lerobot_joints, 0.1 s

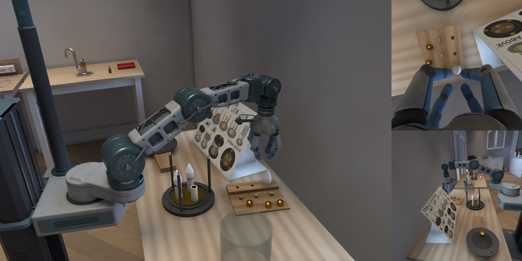R joints 34 -51 55 41 -4 84 -16, 696 63 166, -1 0 -100, 81 59 -1, 34, tips 0 -27 157, 26 0 157, 0 26 157, -27 0 158. Torso joints 592. Base. Camera 307 -974 785, 12 90 -43, 99 -15 -5
{"j1.pos": 34.2, "j2.pos": -50.9, "j3.pos": 55.1, "j4.pos": 41.1, "j5.pos": -3.9, "j6.pos": 84.2, "j7.pos": -15.5, "grip.pos": 21, "thumb_x.pos": 0.0, "thumb_y.pos": -26.8, "thumb_z.pos": 157.5, "index_x.pos": 26.3, "index_y.pos": 0.0, "index_z.pos": 157.0, "middle_x.pos": 0.0, "middle_y.pos": 26.3, "middle_z.pos": 157.0, "ring_x.pos": -26.9, "ring_y.pos": 0.0, "ring_z.pos": 157.7, "t1.pos": 591.5, "forward.pos": 0.0, "left.pos": 0.0, "turn_left.pos": 0.0}

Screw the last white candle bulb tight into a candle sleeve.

{"j1.pos": 32.3, "j2.pos": -48.9, "j3.pos": 60.0, "j4.pos": 38.7, "j5.pos": 1.2, "j6.pos": 81.4, "j7.pos": -28.1, "grip.pos": 22, "thumb_x.pos": 0.0, "thumb_y.pos": -26.1, "thumb_z.pos": 156.8, "index_x.pos": 26.6, "index_y.pos": 0.0, "index_z.pos": 157.2, "middle_x.pos": 0.0, "middle_y.pos": 26.0, "middle_z.pos": 157.1, "ring_x.pos": -26.8, "ring_y.pos": 0.0, "ring_z.pos": 157.7, "t1.pos": 591.5, "forward.pos": -0.1, "left.pos": 0.0, "turn_left.pos": 0.0}
